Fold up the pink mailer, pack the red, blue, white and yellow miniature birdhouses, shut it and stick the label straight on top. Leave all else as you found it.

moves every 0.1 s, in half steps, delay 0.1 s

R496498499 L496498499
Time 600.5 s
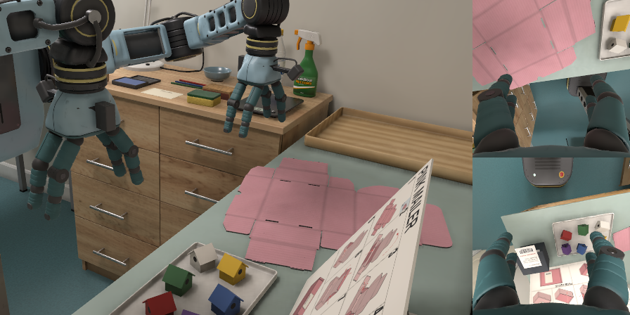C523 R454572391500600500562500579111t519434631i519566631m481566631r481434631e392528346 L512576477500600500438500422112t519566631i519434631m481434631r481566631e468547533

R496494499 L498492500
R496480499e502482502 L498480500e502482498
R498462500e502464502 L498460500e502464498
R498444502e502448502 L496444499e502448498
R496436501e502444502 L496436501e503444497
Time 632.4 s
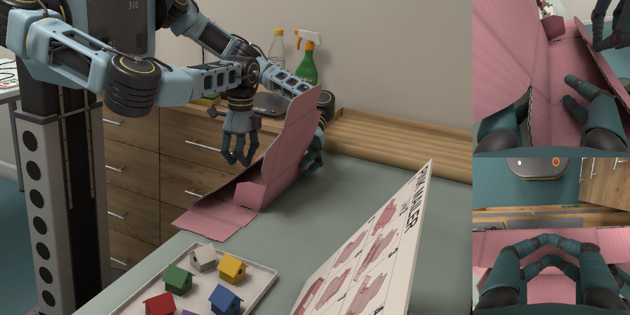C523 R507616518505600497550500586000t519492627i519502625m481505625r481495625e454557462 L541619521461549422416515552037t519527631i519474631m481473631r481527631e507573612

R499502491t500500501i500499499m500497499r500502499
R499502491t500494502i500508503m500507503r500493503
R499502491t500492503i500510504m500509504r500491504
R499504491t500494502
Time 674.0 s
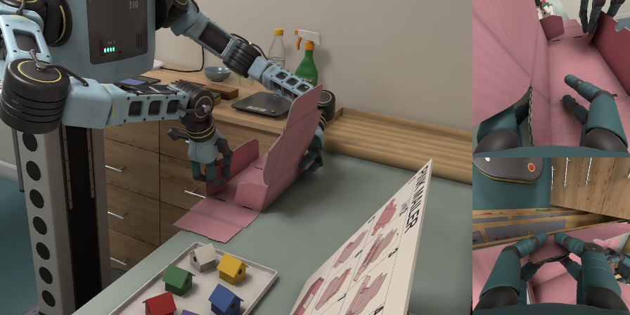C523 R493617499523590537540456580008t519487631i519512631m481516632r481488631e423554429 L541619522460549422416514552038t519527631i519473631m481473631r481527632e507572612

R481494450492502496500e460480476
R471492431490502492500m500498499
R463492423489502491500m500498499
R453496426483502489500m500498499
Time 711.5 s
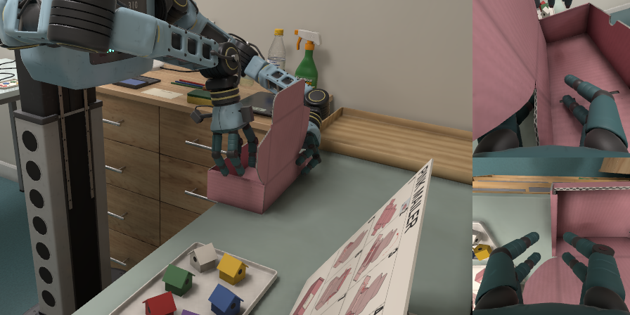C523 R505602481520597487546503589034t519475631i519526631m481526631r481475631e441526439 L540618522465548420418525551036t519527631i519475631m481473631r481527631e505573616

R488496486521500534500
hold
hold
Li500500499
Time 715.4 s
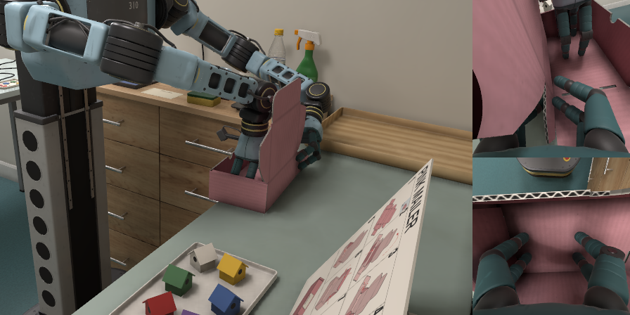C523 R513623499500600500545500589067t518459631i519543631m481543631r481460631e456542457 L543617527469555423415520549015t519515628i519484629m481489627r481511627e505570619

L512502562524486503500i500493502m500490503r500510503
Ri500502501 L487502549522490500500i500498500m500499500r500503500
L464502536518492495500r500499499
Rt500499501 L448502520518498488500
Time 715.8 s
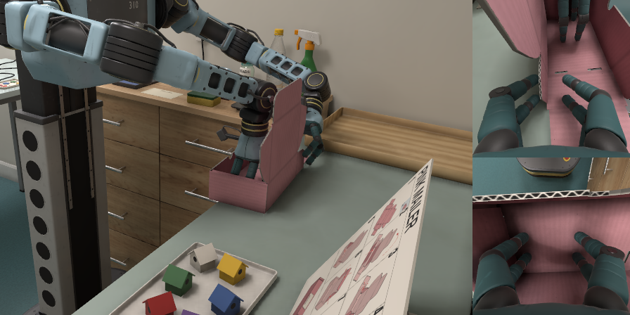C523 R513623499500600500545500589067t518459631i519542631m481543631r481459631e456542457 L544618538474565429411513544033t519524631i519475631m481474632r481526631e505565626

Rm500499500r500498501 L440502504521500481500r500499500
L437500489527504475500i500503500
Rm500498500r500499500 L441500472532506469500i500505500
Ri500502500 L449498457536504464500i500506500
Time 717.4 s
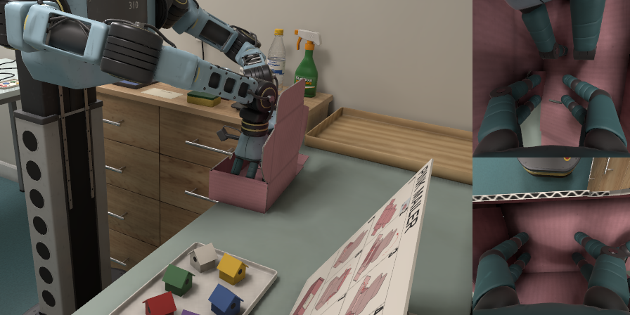C523 R513623499500600500544500590067t519459631i519542631m481542631r481458631e456542457 L531619521526585454417544534031t519524631i519477631m481476631r481524631e507566622

Ri500501501r500501500
Rr500499500 L501500497
Rr500499500 Li500498501
L502500496
Rt500497500 L504502495
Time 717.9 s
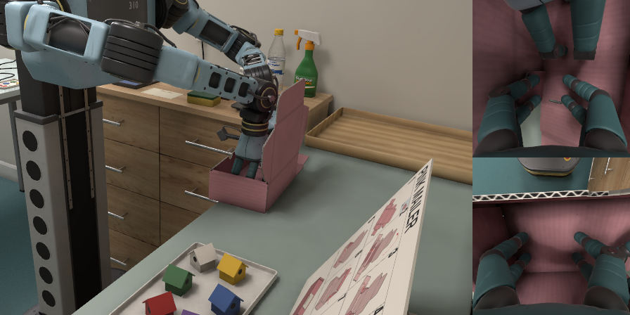C523 R513623500500600500544500590067t519459631i519542631m481542631r481459631e456542457 L531619521526585454417544534032t519524631i519475631m481476631r481524631e507566622

hold
Rm500497500
hold
hold
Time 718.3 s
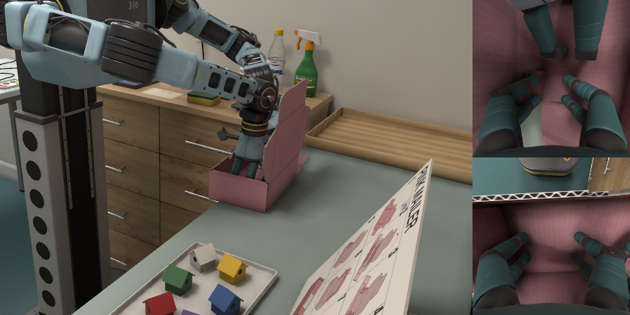C523 R513623500500600500544500590067t518458631i519542631m481542631r481458631e456542457 L531619521526585454417544534032t519524631i519476631m481476631r481524631e507566622

L484466513513512506500t500489500i500511500m500512500r500488500
L471432529524528511500t500492498i500512497m500512497r500487497
L462416540528548510500t500480492i500530487m500530487r500470487
L462428544526564507500t500471484i500542472m500542472r500458472
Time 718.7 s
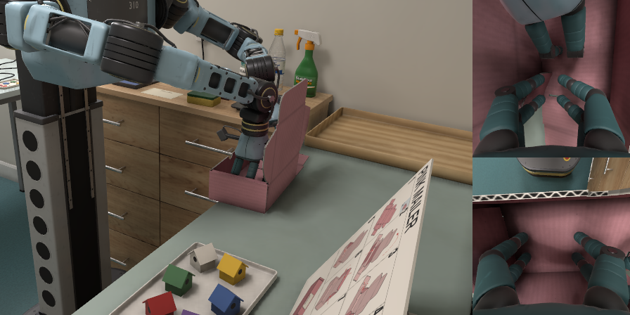C523 R513623500500600500544500590067t518458631i519541631m481542631r481458631e456542457 L527610525518589459421538548008t519513629i519489628m481489628r481511628e509561623

L463450549519572499500t500472484i500538471m500538471r500462471
L463466556511576495500t500481489i500526480m500529478r500471478
L458480567505578489500t500510505i500488506m500490505r500510505
L453490574501578487500t500509504i500491505m500492504r500508504
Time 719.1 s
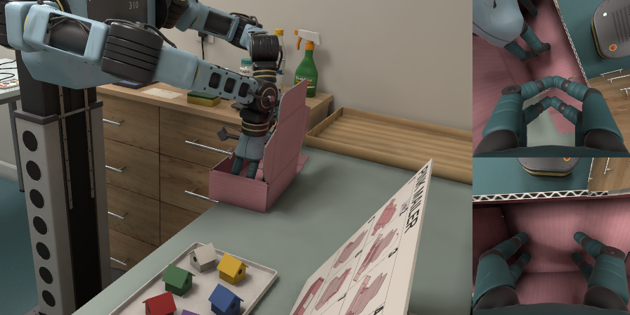C523 R513623500500600500544500590067t518458631i519541631m481542631r481458631e456542457 L522604533505592462444534575000t519507626i519498625m481495626r481505626e508556627

Rm500497501 L450496577499576484500t500507504i500488506m500490505r500510505
Ri500502502 L448500578498576482500t500501500i500499501m500501500r500499500
L448504578497576481500t500488494i500517491m500518491r500482491
L449512575494576480500t500479489i500531480m500531480r500469480
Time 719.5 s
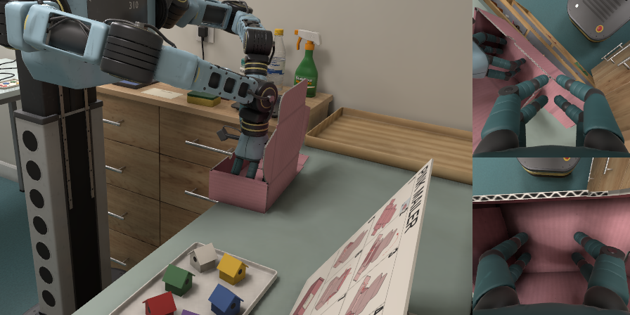C523 R513623500500600500545500590067t518458631i519541631m481542631r481458631e456542457 L513603546498592460484539591008t519514630i519489629m481489630r481511630e501546640

L453536563488572479500t500481490m500527482r500473482
Ri500502501 L457564548483566475500t500509504i500490505m500492504r500508504
L472582526479554476500t500507503i500492504m500494503r500506503
Rm500497500 L488584511477540477500
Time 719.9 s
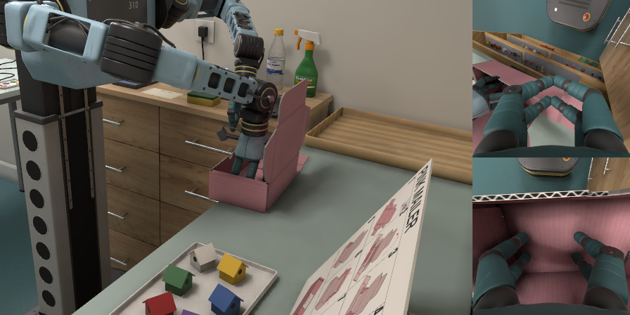C523 R513623500501600500545499590067t518458631i519541632m481542632r481458631e455542457 L506609556493589456526545586000t519511628i519496627m481493628r481507628e491535649

Rr500500501 L513570498476526485500m500498501r500502501
Rt501498501 L535552496476516497500t500493497i500509495m500510495r500489495
L556530487478510510500t500485493i500521488m500522488r500478488
L567510477480506521500t500482491i500526483m500527483r500474483
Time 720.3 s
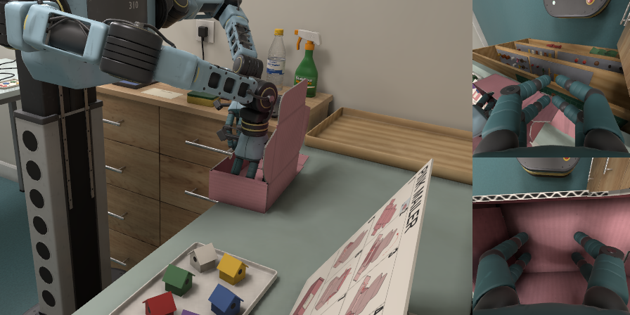C523 R513623499501600500545500590067t518459631i519542632m481541631r481458631e455542457 L508620556491583445543553573001t519511628i519494627m481493628r481506628e491536649

Rt501497500i500502500m500498499 L558496457488504525500t500488494i500518488m500521486r500479486
L540488442497502524500t500494498i500509495m500513493r500487493
L514490431506500516500t500501501i500500501m500503498r500497498
Rm500499500r500500499 L492492426514498507500t500507503i500491504m500494502r500506502
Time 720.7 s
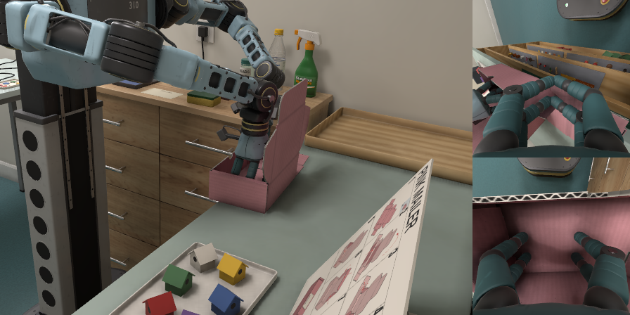C523 R513623500500600499545501590067t519458631i519542631m481540631r481458632e456542457 L516620548478577440536563569000t519510628i519498626m481495627r481506628e497547643

L473494424521498498500m500494502e538538453
L468492423526498492500
L463492423530498487500t500495498i500505497m500504498r500493497
Rm500500501 L467492428529498486500t500487494i500518490m500515492r500482490
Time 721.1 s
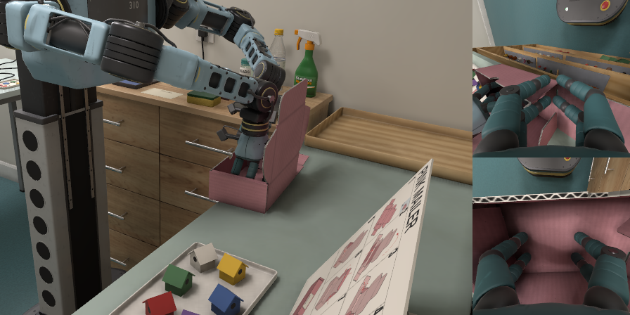C523 R513623500500600499544500590067t519458631i519542631m481540631r481458631e456542457 L512619538480583449536555575009t519515630i519491629m481492628r481510629e502552637

Ri500502502 L476494449521498488500t500480490i500528482m500525484r500472482
Rm500500501 L489496476t500485493i500521487m500522486r500477485
Rm500500501 L508494516504500492500t500492497i500511494m500514492r500485491
L522494548501500490500t500499500i500502499m500504498r500494497
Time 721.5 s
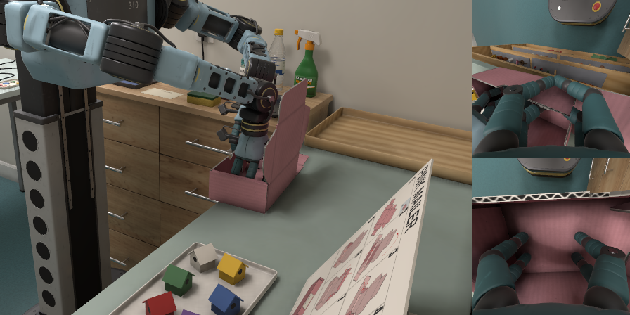C523 R513623499500600500544500590067t519459631i519542631m481541631r481458631e456542457 L509618530485590458538544581000t519509627i519499625m481495627r481506627e507557628

Rt500497500 L532492570500500486500t500506502i500493503m500495502r500504501
Ri500501501 L533494579500500486500t500507502i500491503m500493502r500506502
Rm500501500 L528498582504498481500i500492503m500494502
L519508586510498479500t500496498i500505498m500506497r500494497
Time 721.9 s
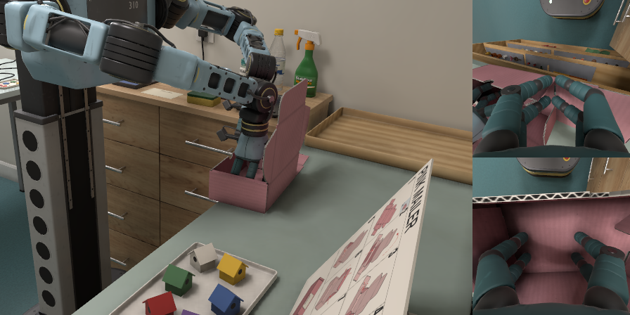C523 R513623499500600500545500590067t519458631i519542631m481541631r481458631e455542457 L514617542492590458541541581006t519514630i519493628m481491628r481509628e503551636

L505522590520494472500t500485493i500520489m500520489r500479489
Rr500500501 L492534592528492469500t500476487i500532477m500533477r500467477
Ri500501501 L483542590533490466500t500480488i500528478m500529477r500471477
Rt500498501 L480542585533492466500t500487493i500519486m500522484r500478484
